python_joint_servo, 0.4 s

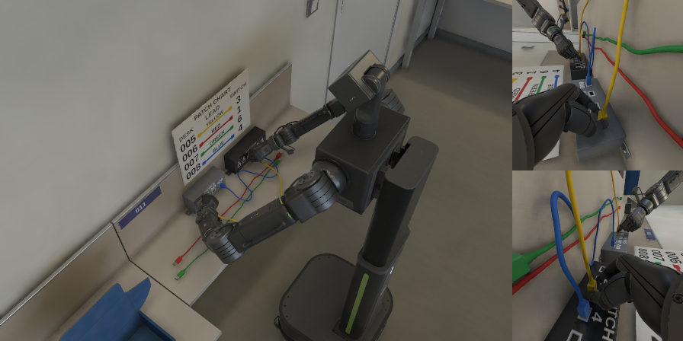R joints 44 38 -87 78 6 -3 -9, 553 -118 41, 74 0 -67, 0 100 0, 2, tips 14 29 104, 14 50 105, 5 38 53, -9 36 47, -19 35 43. L joints 46 47 -90 75 14 9 -12, 552 200 41, 73 -1 -69, -3 100 -5, 2, tips 14 -30 104, 13 -51 105, 6 -37 53, -9 -36 47, -18 -35 43. Torso joints 805. Base. Camera -285 932 1554, 39 -51 -77, -80 -59 -2
right.servo_j([0.776, 0.671, -1.517, 1.367, 0.105, -0.053, -0.153])
right.gripper.move(0.002)
right.move_thumb(0.014, 0.029, 0.104)
right.move_index(0.014, 0.050, 0.105)
right.move_middle(0.005, 0.038, 0.053)
right.move_ring(-0.009, 0.036, 0.047)
right.move_little(-0.019, 0.035, 0.043)
left.servo_j([0.805, 0.814, -1.571, 1.313, 0.247, 0.161, -0.203])
left.gripper.move(0.002)
left.move_thumb(0.014, -0.030, 0.104)
left.move_index(0.013, -0.051, 0.105)
left.move_middle(0.006, -0.037, 0.053)
left.move_ring(-0.009, -0.036, 0.047)
left.move_little(-0.018, -0.035, 0.043)
torso.move(0.805)
base.move(0.000, 0.000, 0.000)

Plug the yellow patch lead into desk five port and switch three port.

right.servo_j([0.815, 0.641, -1.552, 1.296, 0.124, -0.017, -0.140])
right.gripper.move(0.000)
right.move_thumb(0.015, 0.054, 0.092)
right.move_index(0.018, 0.025, 0.092)
right.move_little(-0.018, 0.035, 0.043)
left.servo_j([0.839, 0.783, -1.603, 1.246, 0.247, 0.192, -0.177])
left.gripper.move(0.000)
left.move_thumb(0.015, -0.057, 0.091)
left.move_index(0.019, -0.022, 0.090)
